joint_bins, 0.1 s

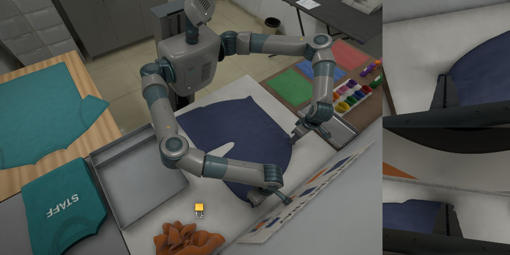R joints 96 21 -96 68 -91 82 -132, 787 -145 838, 18 0 -98, -1 -100 0, 3. L joints 108 35 -113 90 -76 77 -130, 670 229 831, 2 0 -100, -1 -100 0, 3. Torso joints 544. Base. Camera 744 -474 1715, -43 30 -85, 56 83 1

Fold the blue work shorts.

132 131 129 135 130 132 132 1 130 129 129 131 129 129 129 3 128 128 128 128
